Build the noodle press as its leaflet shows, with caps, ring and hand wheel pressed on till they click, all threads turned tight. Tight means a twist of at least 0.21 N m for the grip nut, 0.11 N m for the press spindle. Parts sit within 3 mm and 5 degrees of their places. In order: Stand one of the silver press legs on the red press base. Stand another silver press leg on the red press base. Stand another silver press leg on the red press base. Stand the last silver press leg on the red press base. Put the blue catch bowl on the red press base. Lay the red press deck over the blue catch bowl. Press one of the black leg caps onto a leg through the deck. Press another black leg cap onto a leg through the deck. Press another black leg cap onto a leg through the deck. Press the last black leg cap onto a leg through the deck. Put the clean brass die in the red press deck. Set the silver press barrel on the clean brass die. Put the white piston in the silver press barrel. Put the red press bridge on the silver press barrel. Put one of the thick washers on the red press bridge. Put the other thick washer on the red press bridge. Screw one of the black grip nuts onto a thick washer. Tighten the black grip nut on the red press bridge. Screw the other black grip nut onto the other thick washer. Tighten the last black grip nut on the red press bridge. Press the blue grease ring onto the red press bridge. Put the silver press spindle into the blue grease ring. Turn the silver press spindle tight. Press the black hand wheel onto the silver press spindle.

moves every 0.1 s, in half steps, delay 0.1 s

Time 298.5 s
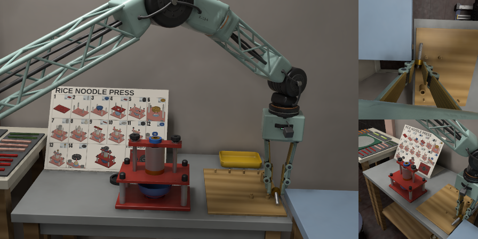C517 R580650570500600500401500512026e489510520

hold
hold
R500482500
R497460500501498501500
R486432497503496503500
R473416496504492510500
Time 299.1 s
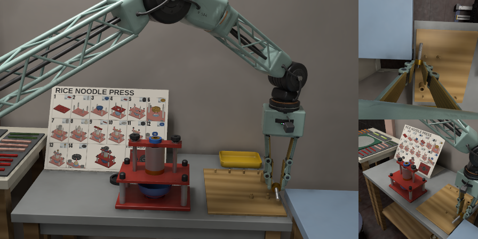C517 R579643570499600501401499510026e486505518

R452414492509484517500
R432422489513478524500
R419430488519476527500
R415436487521474529500
R411440485524474529500
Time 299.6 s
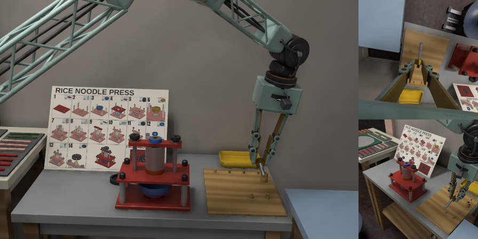C517 R560622568482597513402483489026e480490509

R411440485527472529500
R412438487530474529500
R411442488533474529500
R411440485536474529500
R411440485540476528500
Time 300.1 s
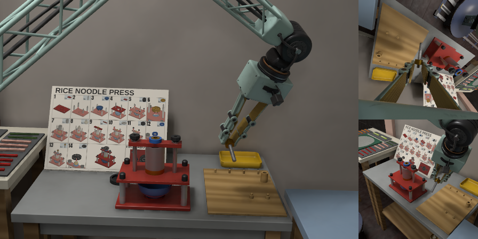C517 R535606565457584532413471459026e476479497

R414440485541480526500
R414440488543482525500
R416442488543484522500
R418442487544486521500
R421444487544490521500
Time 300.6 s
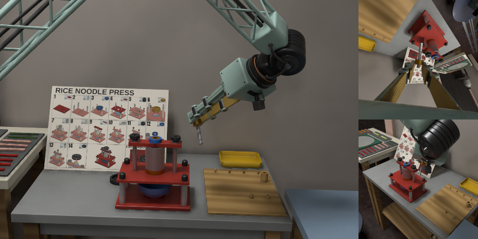C517 R512590561439558553425479437026e473472486

R422446488544492521500
R428454488543494519500
R435464489540496517500
R443478492534498514500
R453494491527500512500
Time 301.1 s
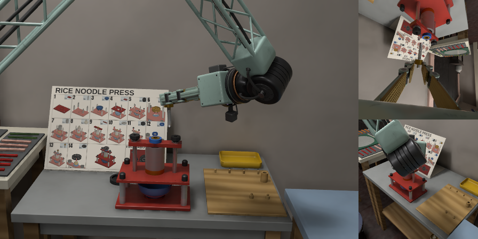C517 R493579559432527568428495431026e472470480

R465512493521500510500
R474524495516500507500
R486530497509500506500
R494526497
R497516500
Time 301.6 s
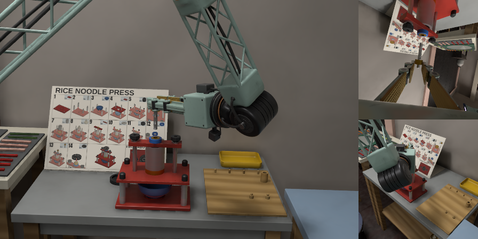C517 R487584558432514572427499431026e479476480

R500504500
hold
hold
hold
hold
hold
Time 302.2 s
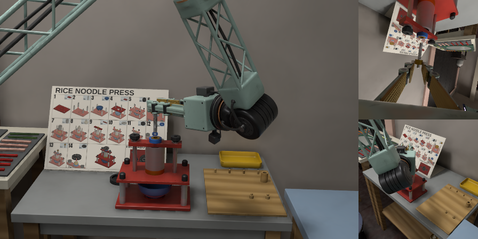C517 R487585558432515572428499431026e479476480

R503512497
R507524496503500500500
R506528497
R501524499501500501500
R499516499
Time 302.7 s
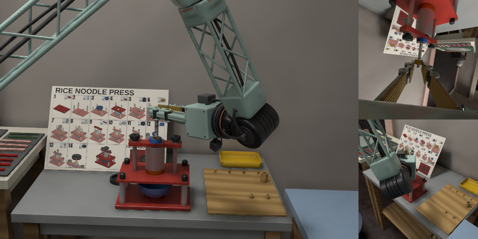C517 R488589557432512572428500431026e483480481

R500518500
hold
hold
hold
R501508499
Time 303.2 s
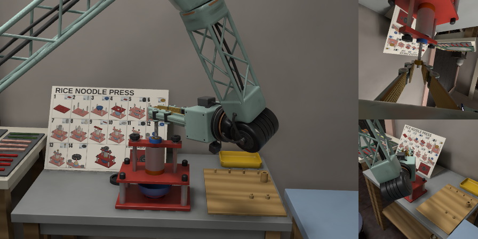C517 R488590557432511572428500431026e483481481

R501498499
R500490500
R500484500
R500488500
hold
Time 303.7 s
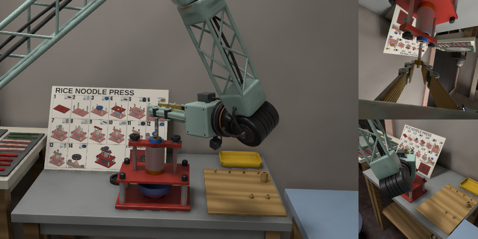C517 R488587557432514572428500431026e481478480

hold
hold
R500492500
R500484500
R500484500
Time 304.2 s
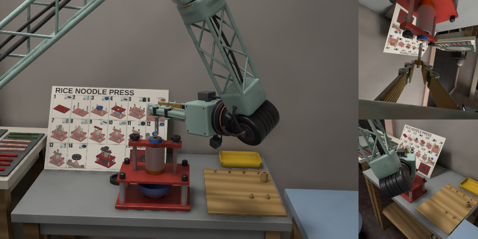C517 R488586557432514572428500431026e480477480

R500492500
hold
hold
hold
hold
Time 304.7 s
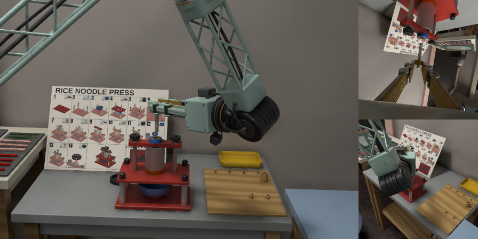C517 R488585557432514572428500431026e480477480

hold
R501510499501500501500
R503522497501500504500
R503530497
R500528500
R500520500
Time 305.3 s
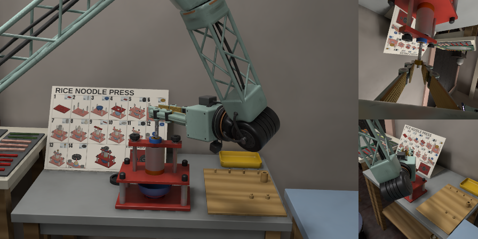C517 R488590557431510572428499431026e484482481

R500518500
hold
hold
hold
R500506500
R500498500
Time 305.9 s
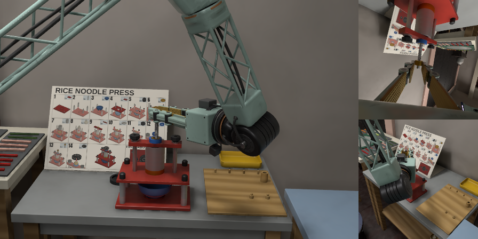C517 R488590557431510572427500431026e484482481

R500490500
R500484500
R500488500
hold
hold
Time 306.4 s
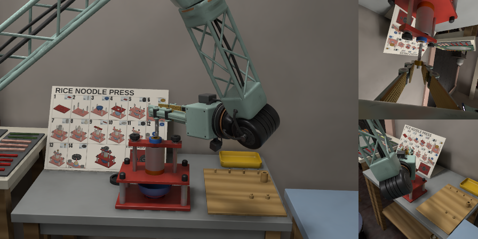C517 R488588557432512572428499431026e482479480

hold
R500492500
R500484500
R500486500
R500492500
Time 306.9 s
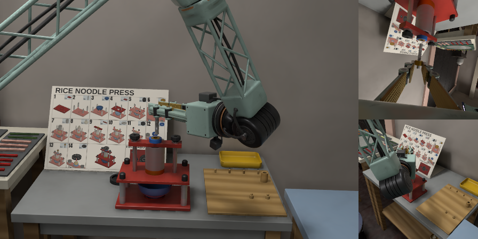C517 R488586557431512572428499431026e481478480

hold
hold
R500500500
hold
hold
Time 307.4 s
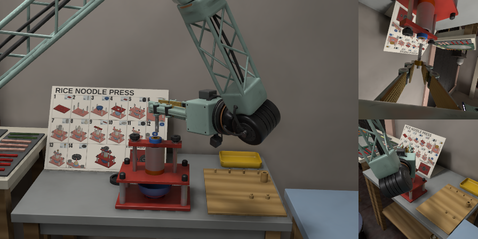C517 R488585557431512572428499431026e481478480

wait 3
R500512500501500501500
R501526499
R503530500503500503500
R501526499
R500520500
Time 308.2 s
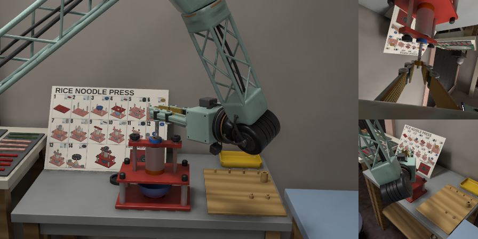C517 R488590557431509572428499431026e485483481

R500518500497500497500
R499518501
hold
hold
R500506500
R500498500
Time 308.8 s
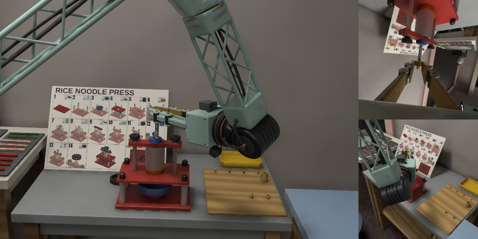C517 R488591557431509572428500431026e485483481

R500490500
R500484500
R500488500
hold
R500500500501500501500
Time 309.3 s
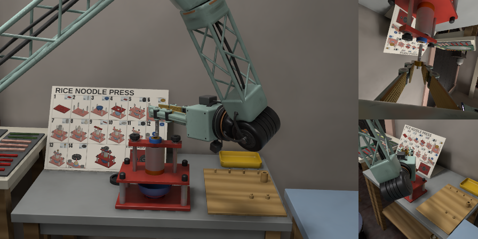C517 R488588557431511572428499431026e483480480

hold
R500498500
R500490500
R500484500
R500486500
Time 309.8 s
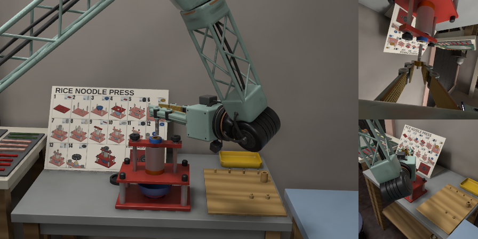C517 R488587557431510572428499431026e482480480

R500492500
hold
hold
hold
hold
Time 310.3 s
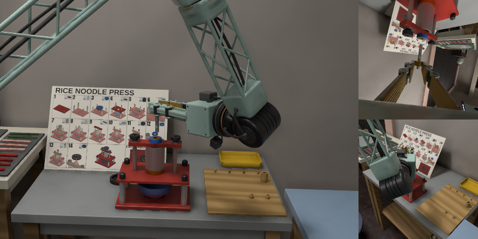C517 R488586557431510572428499431026e482479480

hold
hold
R499510501503500503500
R499522501506500506500
R500530503
R500528500
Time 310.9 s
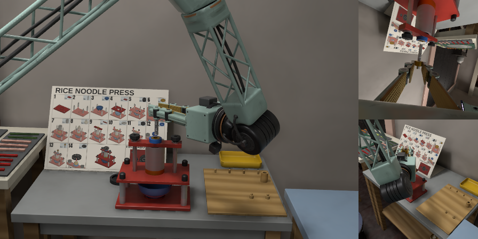C517 R488590557431507572428499431026e486484481

R500520500
R500516500
hold
hold
hold
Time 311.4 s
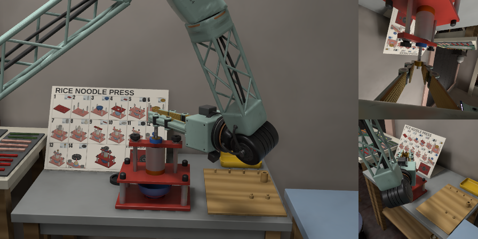C517 R488593557431506572428499431026e487486482

R501500499
R501502499
hold
hold
R503502497499500499518
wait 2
R500500500500500500500
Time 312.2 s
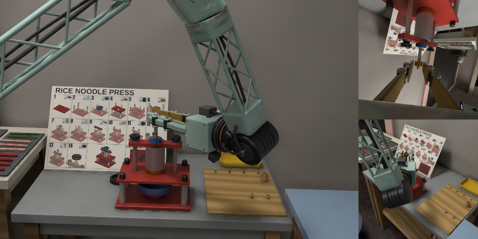C517 R488594557431507572428499431044e488486481

hold
hold
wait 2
R500500500494498497500
R500498500489494492500
R499498501479490487500
